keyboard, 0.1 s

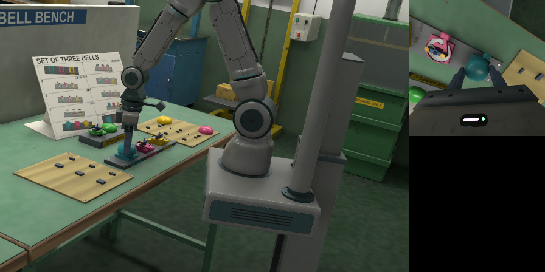R -157 551 1404, 0 100 0, 9 0 -100, 58. Base. Camera 595, 5 32 94, 99 -15 0

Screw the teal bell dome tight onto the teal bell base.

> e6 x6
